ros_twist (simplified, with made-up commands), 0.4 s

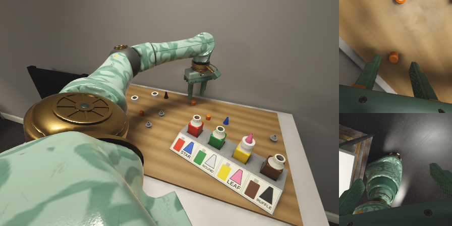R 366 -319 267, 0 1 -100, -22 -98 -1, 110. L 482 547 83, -1 0 -100, -100 9 1, 48. Base. Head 63 42. Camera 113 75 498, 33 66 -67, 89 -45 0

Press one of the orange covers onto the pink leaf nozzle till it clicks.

right_twist: {linear: {x: 0.000, y: 0.000, z: 0.000}, angular: {x: 0.00, y: 0.00, z: 0.00}}
right_gripper: {position: 0.110}
left_twist: {linear: {x: 0.003, y: 0.022, z: -0.037}, angular: {x: 0.00, y: 0.00, z: 0.04}}
left_gripper: {position: 0.048}
cmd_vel: {linear: {x: 0.000, y: 0.000}, angular: {z: 0.000}}
head: {pan: 0.00, tilt: 0.00}
